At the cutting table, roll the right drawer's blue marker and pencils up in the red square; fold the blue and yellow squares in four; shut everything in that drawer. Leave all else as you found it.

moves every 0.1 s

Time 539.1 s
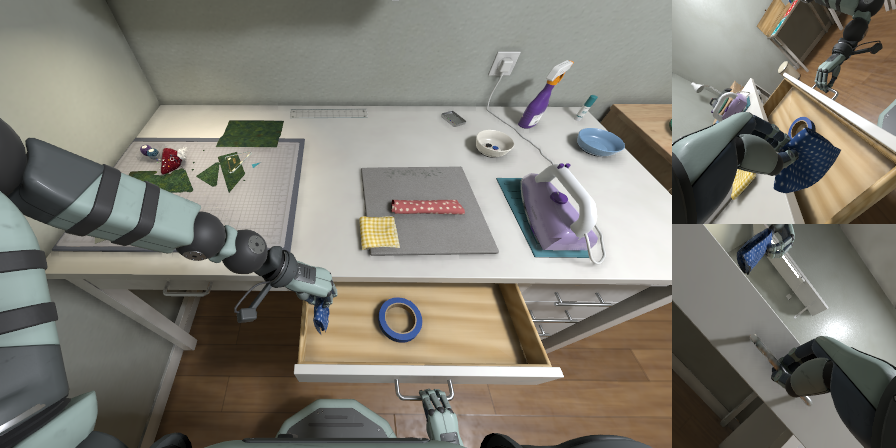C552 R546681266494568574494426567000t514540602i518548605m505543604r489546602e594626205 L489635304508600500400508501000t514464603i518452605m504454605r489458602e421533291 E500552

R499497480
R499497484
R499496488
hold
hold
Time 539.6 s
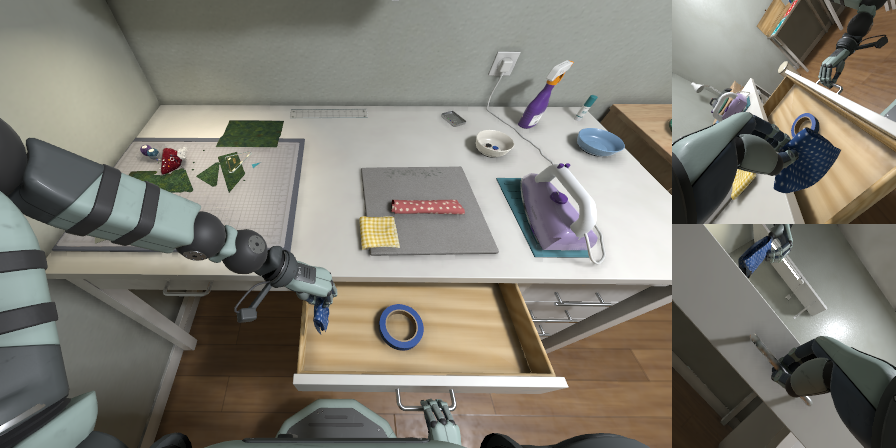C552 R546681262494567574494426567000t514540602i518548605m505543604r489546602e593625202 L489635304508600500400508501000t514464603i518452605m504454605r489458602e421533291 E500552

hold
R499495492t502517491i499488495m499495497r501497499e500495492 L501499498
R499494491t500502500i500499500m500499500r500499500e500493490 L502500499
Rt500499500i500501500m500501500r500501500 L504500499501500499500
L505501499
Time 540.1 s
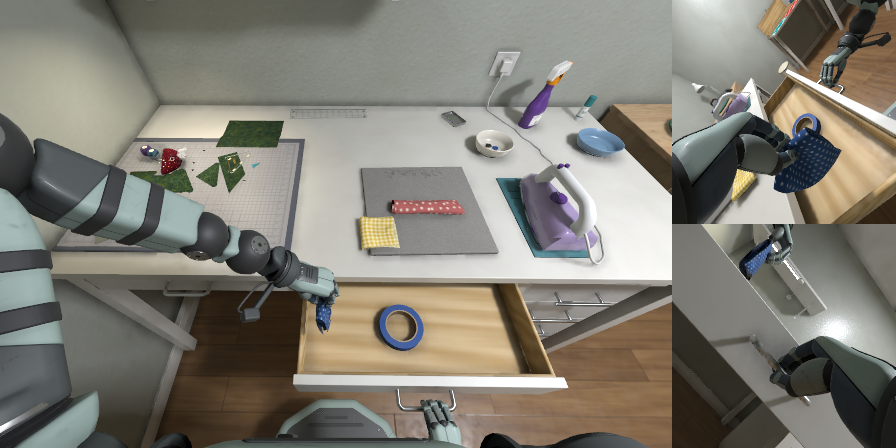C552 R546680261494568574494426567000t514538603i518550606m505546606r489548603e593624199 L490636304508600500400508501000t514464603i518452605m504454605r489458602e421534292 E500552

Rt500501499i500499499m500500499r500500499 L506501500501500498500
Rt500501499i500499499r500500499 L507502500
Rt500498499i500501499m501501498r500503499 L507502500501500498500
Rt499490500i500506499m500508498r500505499 L507502500
Rt499483500i499510499m499511498r501507499 L507502500
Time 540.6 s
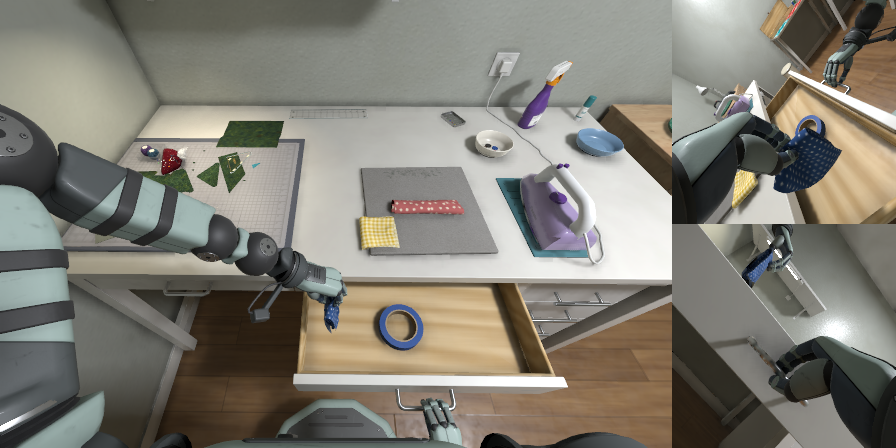C552 R546680261494567574494426567011t513531603i518556605m506554606r489554602e593624200 L495637305511599501401511501000t514464603i518452605m504454605r489458602e423537295 E500552

Rt499480501i499514499m498513497r501510499 L507502501500500498500
Rt499486501i499511500m498513498r501510500 L507502502501500498500
R500498499t500497501i500501500m498502500r500503500 L507503502501500498500
R500494493t500498501i500499501m499500502r500503500e501495493 L507503501
R501490486t500498501i500499501m500499502r500502500e502489486 L507503501500500499500
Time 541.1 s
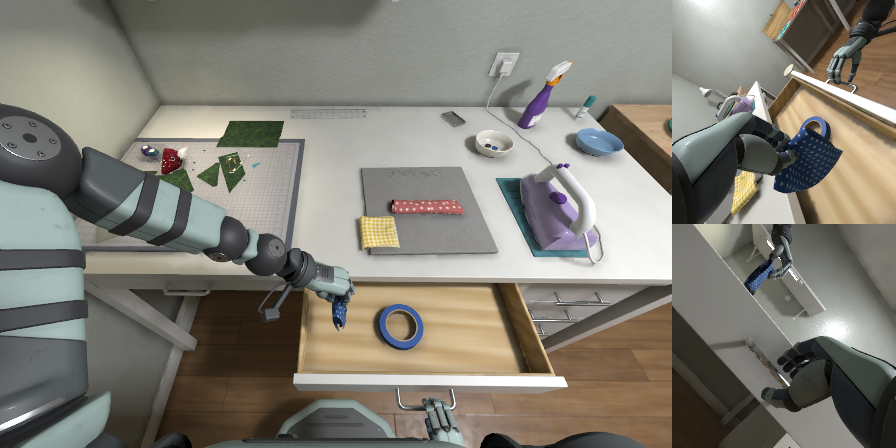C552 R546678259494567574494426567036t513516604i517565605m503564605r489563602e594622199 L499639307514599502401514501000t514464603i518452605m504454605r489458602e426539297 E500552

R502484486i500500501m500501501e505485485 L506502500501500498500
R506480491501500501500t500498500e509482489 L506502500
R515477497i500499500m500501500r500501500e516476493 L506503501
R524475501e523472499 L507504501500500499500
R531475504e527472508 L507504501501500498500
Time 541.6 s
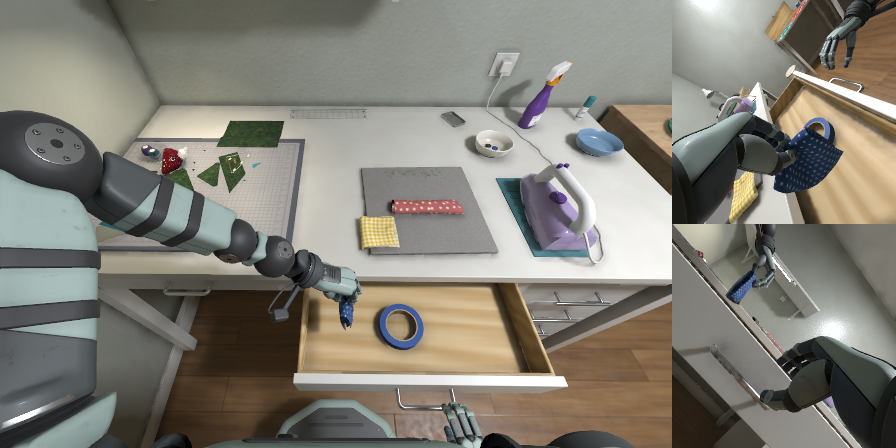C552 R553668256494567574495426567039t512514605i517565606m503565605r490565602e600611194 L502640308516599503401516501000t514464603i518452605m504454605r489458602e428542300 E500552

R534476506t500499500i500501500m500501500r500501500e527473514 L506503501501500498500
R532478508e525475517 L506503501
R528481512501500500500m500501500r500501500e521479517 L506503501500500499500
R526483519t500499500i500501500m500501500r500501500e519482520 L506503501
R525485526e518482522 L505504500500500499500
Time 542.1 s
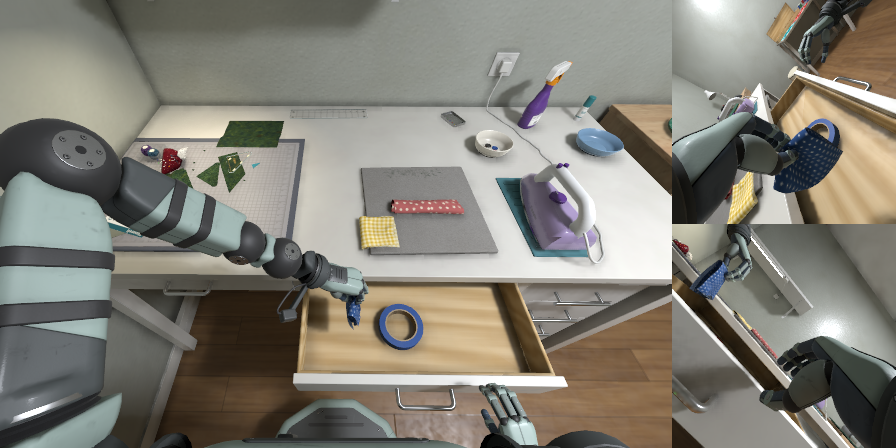C552 R571656264493567574495425566041t512513605i517566606m503566605r489566602e613599203 L506643309518598503402518501000t514464603i518452605m504454605r489458602e430545301 E500552

R522486531t500498500i500502500m500501500r500502500e516484524 L506505501501500499500
R517488533500500500500t500499500i500501500 L506505501501500499500
R512489534498500500500t500498500i500502500m500502500 L506504501500500499500
R508490534495501499500e512487534 L506504500500500499500
R506491535494502499500i500502500m500502500r500502500e511486535 L506505501
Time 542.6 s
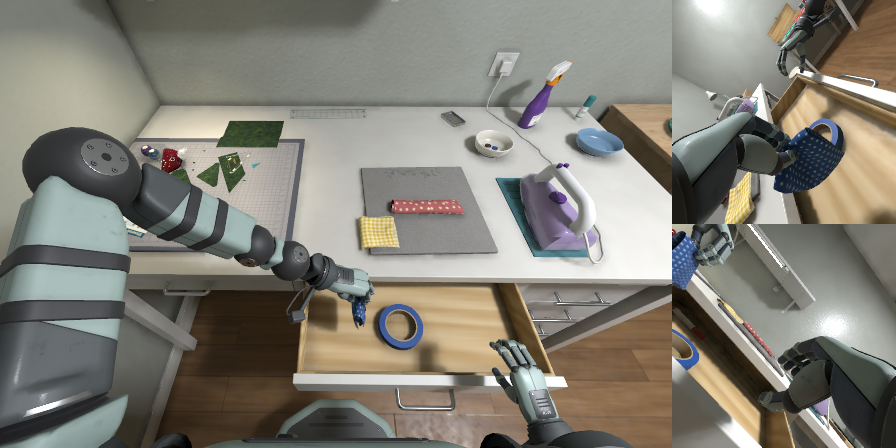C552 R578651282494570571495429570045t512511605i518568606m503568605r489568602e621591218 L510646310520598504402520501000t514464603i518452605m504454605r489458602e433549303 E500552

R505492537494502499500 L506505501501500499500
R504493538493501499500t501498500m500501500 L506505501501500498500
R503492539493501499500i500501500m500501500 L505505501
R502492538493502499500i500502500m500502500r500501500 L505506500500500499500
R501491538493502499500t500499500 L505506501500500499500
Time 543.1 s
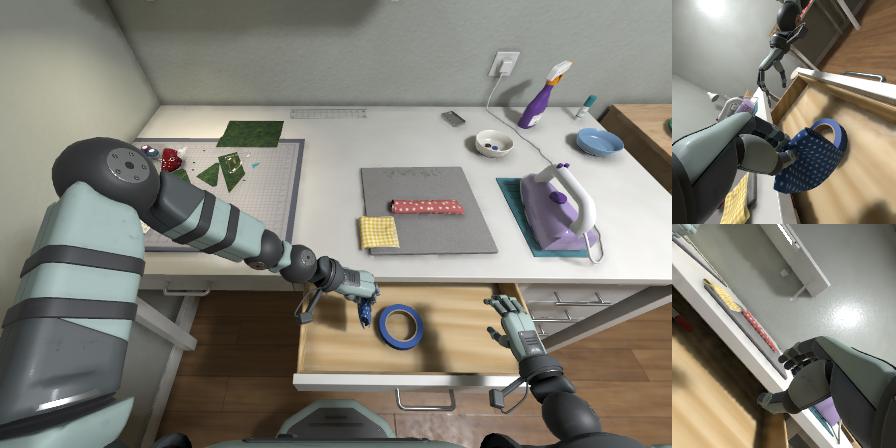C552 R581648302496579561496438579048t513509605i518570606m503570605r489570602e624583231 L513649310522598505402522501000t514464603i518452605m504454605r489458602e435553305 E500552

R499489537491501499500t500498500r500502500 L504505501
R497487536490501499500i500502500m500502500e501477513 L504505500500500499500e502504502
R493485535488501500500t500498500r500502500e501479506 L503506501e503508502
R491484535488501500500t500498500r500502500 L503506501501500499500
R491484533489501499500m500501500 L502506500
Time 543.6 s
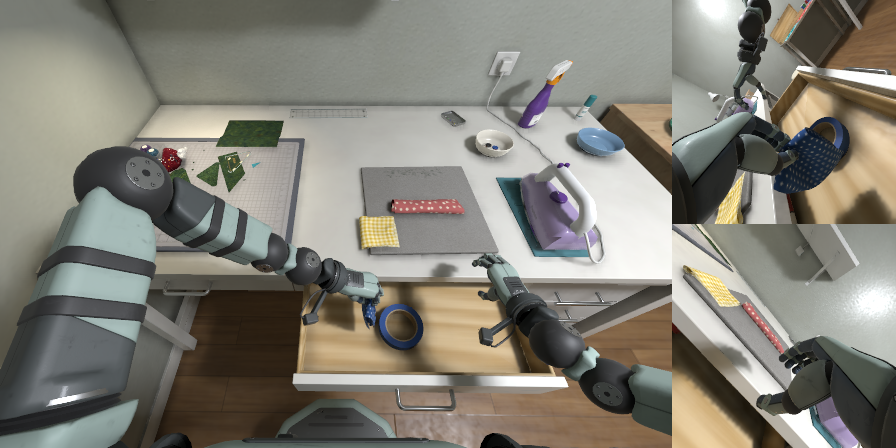C552 R577641321497589545497455589053t513507605i518572606m503572605r489573602e624573237 L516652311523597505403523501000t514464603i518452605m504454605r489458602e437556306 E500552

R491486529490501499500 L502504500500500499500
R490489529490502500500t500499500i500501500m500501500r500501500 L501505500500500499500
R490490529490502500500e496534519 L501505500
R489490531490502500500t500499500i500502500m500501500r500501500e492536533 L500506501
R487490533490501500500t500499500m500501500e486532545 L500506501501500499500
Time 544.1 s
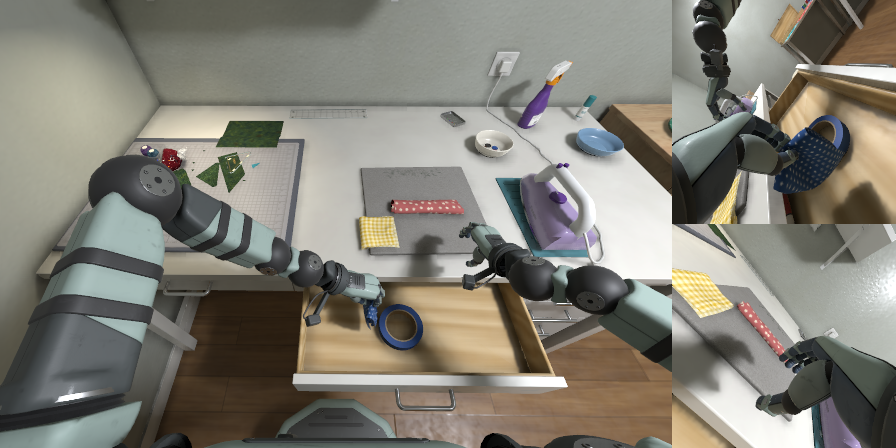C552 R572636338498596529499471596055t513506605i518573606m503573605r489574602e622585245 L517655312524597505403524501000t514464603i518452605m504454605r489458602e438560307 E500552

R486491534490501500500t500498500m500502500r500501500e481524552 L499507500
R486493534490501499500m500501500e477514554 L499507500
R487494535491501499500i500501500m500501500r500502500e475502552 L500507500
R488496535493500499500m500501500e477496544 L500507500
R489497535494500499500t500499500i500502500e475497540 L500508500501500500500
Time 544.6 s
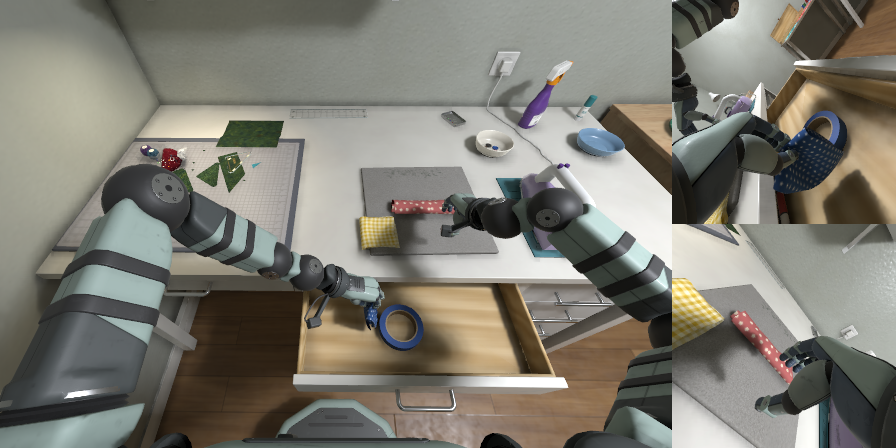C552 R566634357499599514500486599058t513504605i518575606m503575605r489576602e611590271 L517660312524597506403524502000t514464603i518452605m504454605r489458602e439564307 E500552

R490499535494500500500m500501500e473497537 L500508500
R491500535495500500500t500498500m500501500r500501500e473497533 L500507500
R492501533496500500500m500501500e473498529 L499507500
R493501528497500500500m500501500e474498525 L499506500
R495501521497500500500m500501500 L499504500
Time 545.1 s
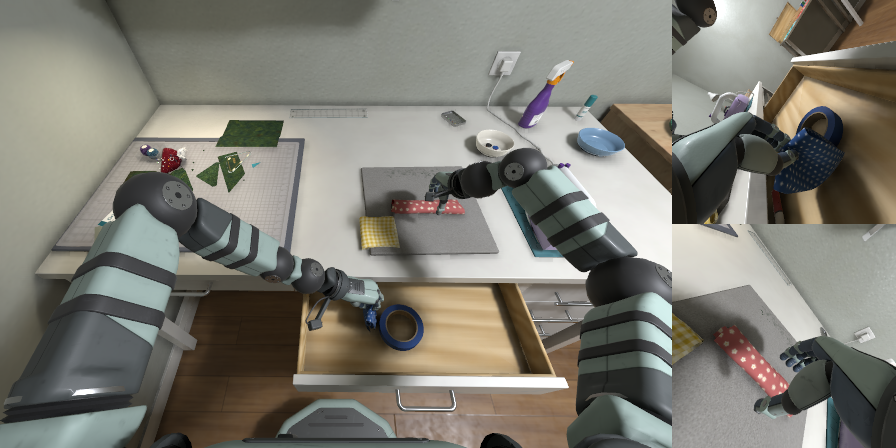C552 R562635374499600505500495600061t513502605i518576606m503576605r489576602e598588287 L517663313524597506403524502000t514464603i518452605m504454605r489458602e440567307 E500552

R497500515 L499502499501500500500
R498499507 L499501499
hold
hold
hold
hold
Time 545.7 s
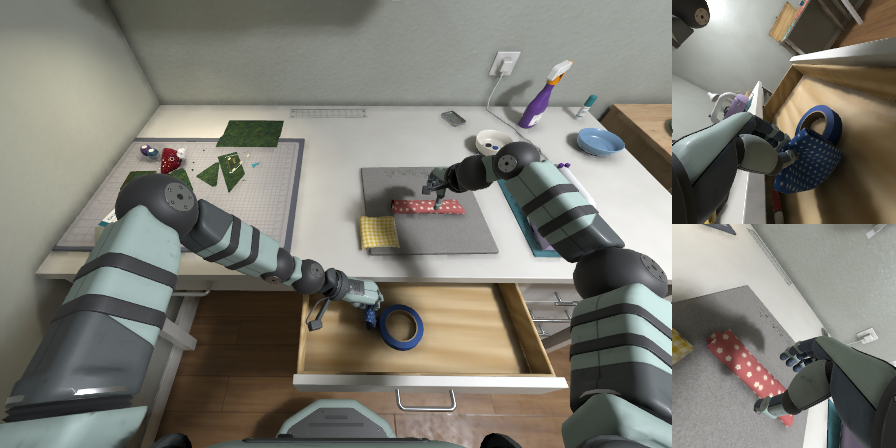C552 R562635377499600504500496600061t513502605i518576606m503576605r489576602e594588290 L517664313524597507403524502000t514464603i518452605m504454605r489458602e440568307 E500552

hold
hold
R499500500 L497500499
R499502501 L494500499
R499503503499500499500 L491501499
R499504504i500501500r500501500 L489501500
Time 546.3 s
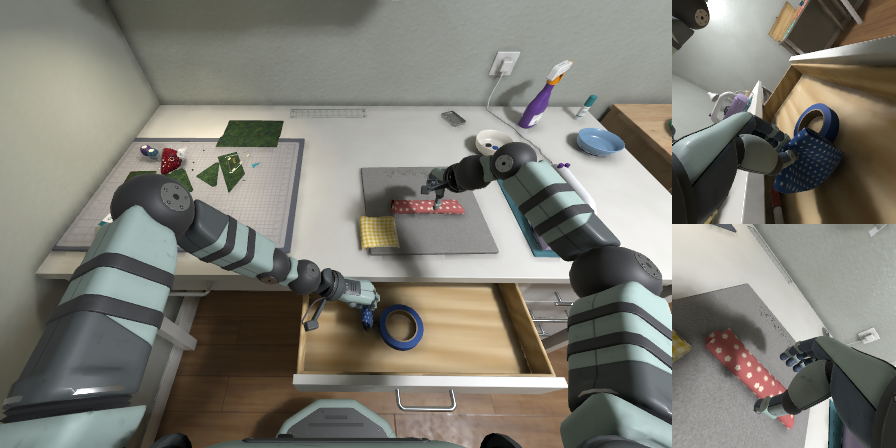C552 R562636378500600503500497600061t513502605i518576606m503576605r489576602e593588291 L515665313524597507403524502000t514464603i518452605m504454605r489458602e439568307 E500552

R499504504 L488503500
R500505504 L488503500
R500506504499500500500 L488505500501500501500
R499507504t500499500m500501500 L488506500
R499507503 L488507500501500501500
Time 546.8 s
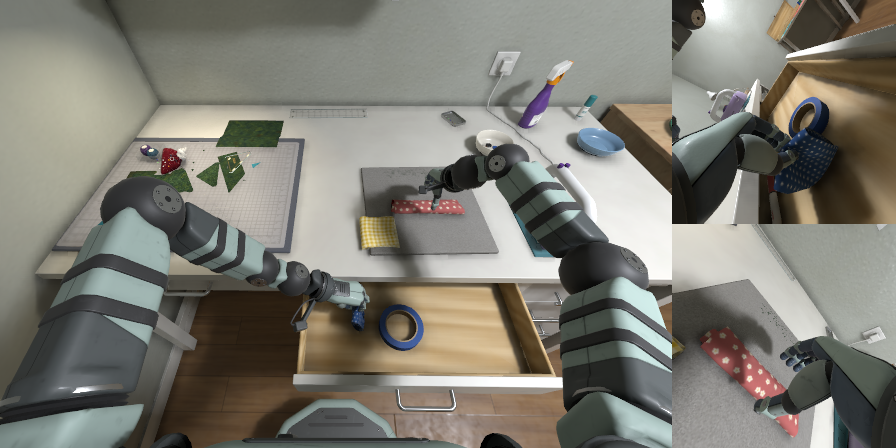C552 R562640381500600502500498600062t513502605i518577606m503577605r489577602e591588293 L509667314523597508403523502000t514464603i518452605m504454605r489458602e435569307 E500552

R500507502 L489507500
R500506501500501500500 L489508500501500502500
R500506500499501499500 L490508500501500503500
R500507499 L491509501501499503500
R499507500 L492510501501499503500
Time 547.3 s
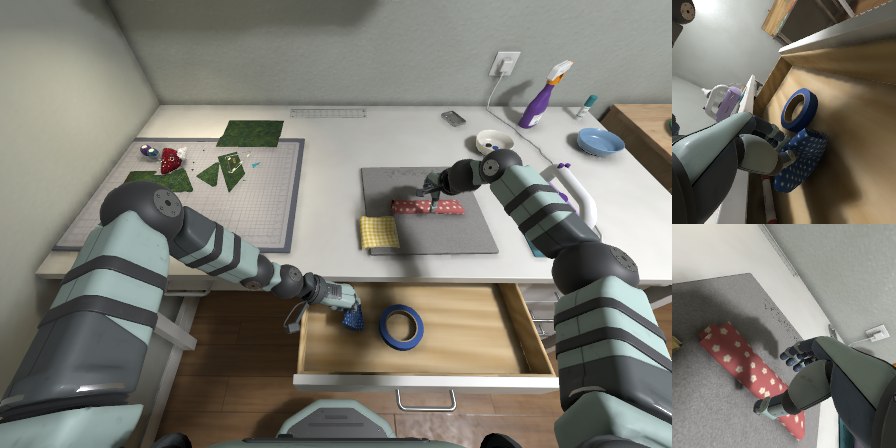C552 R562644382501600501501499600063t513501605i518577606m503577605r489577602e589589294 L504672314520598509402520502000t514464603i518452605m504454605r489458602e434571307 E500552

R499508499 L492510500501500504500
R499508499 L494510500501500504500
R500508499499500500500 L495510500501499504500
R500508499 L495510500500499504500
R499507499 L495509499500500504500
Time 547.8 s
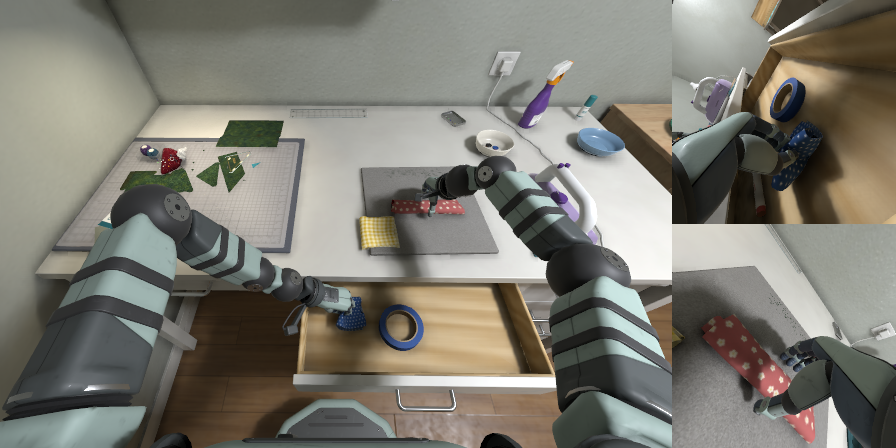C552 R562648382501600500501500600063t513501605i518577606m503577605r489577602e588591294 L500677315512599511401512501000t514464603i518452605m504454605r489458602e436573307 E500552

R499507499 L497508499500500504500
R500505499 L498506499500500503500
R500503498 L498504500500500503500
R500501498 L498502499
L499500499
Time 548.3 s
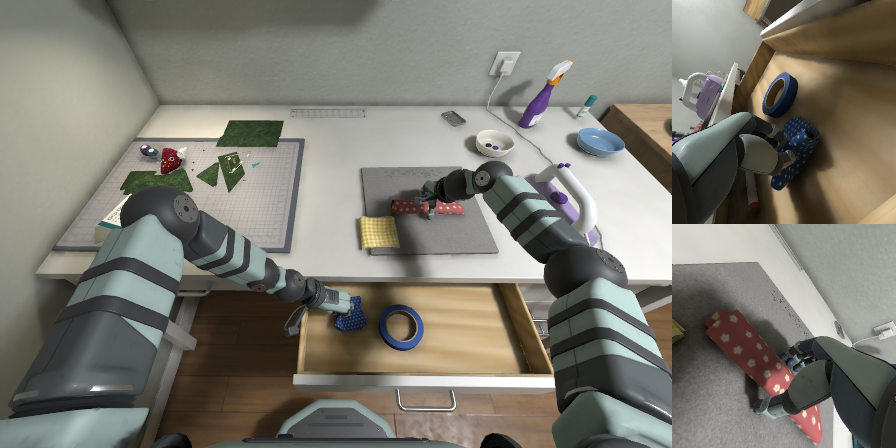C552 R563651382501600500501500600063t513501605i518577606m503577605r489577602e588592294 L499681315507599510400507501000t514464603i518452605m504454605r489458602e438573307 E500552

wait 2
R499500499t500502500i500499500m500497500r500498500 L499500499t500493497r500499500
Rt500501500i500501500m500499500r500496500 L499501499t500497499i500504499m500500499r500497500
R499500498t500506500i500498500m500498500r500495500 L498501499t499506501i500498500m500495500r500493500
Rt500501500i500499500m500498500r500497500 L497500499i500499500m499497501r500493500
Rt500504500i500497500m500495500r500496500 L497499499t499511502i500495500m499494501r500492500
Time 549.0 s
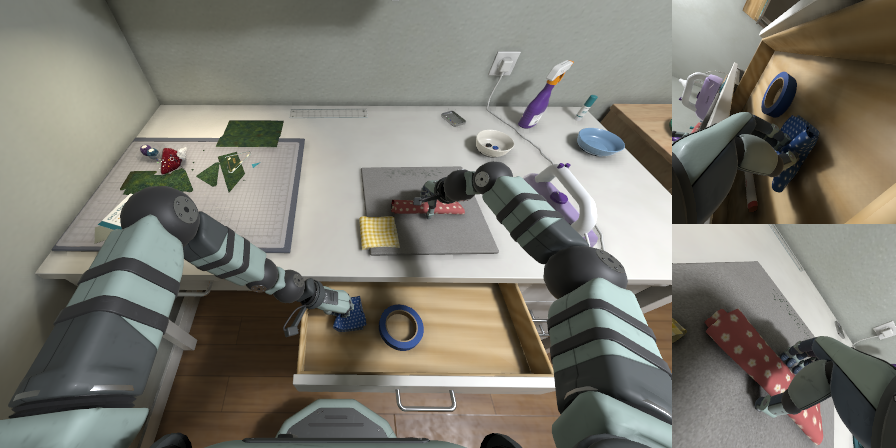C552 R563652382501600500501500600058t513505605i518576606m503575605r489573602e588592294 L499681315507599510400507501004t513468604i518451605m504451605r489453602e438574307 E500552

Rt500503500i500496500m500495500r500495500 L497499499t500505501i500498500m500498501r500496500
Ri500493500m500495500r500495500 L497498500t500506501i500495500m500495500r500495500
Rt500505500i500491500m500495500r500495500 L497498500t500501500i500499500m500499500r500499500
Ri500491500m500495500r500495500 L497496499t500504500i500496500m500496500r500496500
Rt500505500i500496500m500495500r500495500 L497495499t500501500i500499500m500499500r500499500
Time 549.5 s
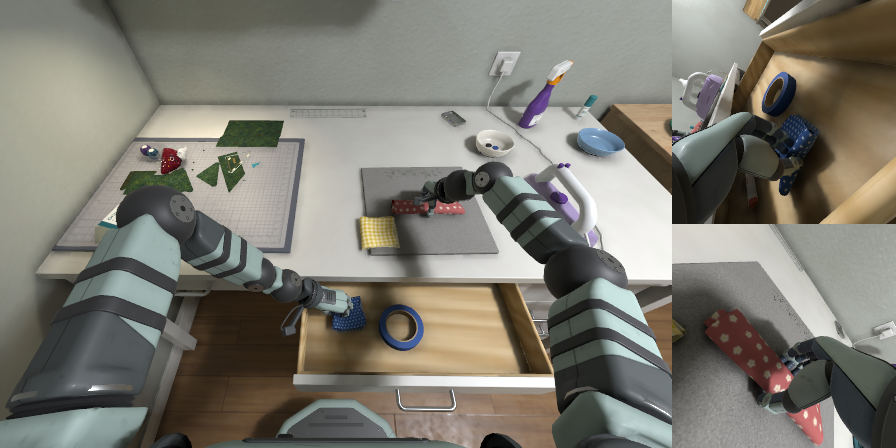C552 R563652382501600500501500600045t513510605i518567606m503568605r489566602e588592294 L497680315507599510400507501015t513474605i518447605m503447605r489447602e437573307 E500552

Ri500495500m500495500r500495500 L498493499t500504500i500496500m500496500r500496500
Rt500505500i500494500m500495500r500495500 L498492499t500506500i500494500m500494500r500494500
Rm500495500r500496500 L499490499t500508500i500492500m500492500r500492500e493494499
Rt500506500i500493500m500495500r500495500e496504501 L499488499e494493499
Ri500494500m500495500r500496500 L499487499e497489499
